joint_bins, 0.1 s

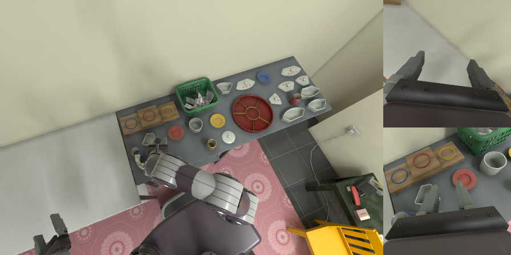R joints -35 34 51 80 82 -48 157, 491 -83 152, 64 -44 -62, -52 -85 7, 38. L joints 67 -2 74 97 -57 -67 -152, 362 461 285, 93 22 -29, 31 -90 31, 94. Torso joints 833. Base. Camera 183 -38 1092, 28 -22 -93, -53 -85 4

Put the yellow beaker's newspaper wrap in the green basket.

114 132 127 127 140 125 130 103 128 128 128 128 128 128 128 255 128 128 128 128
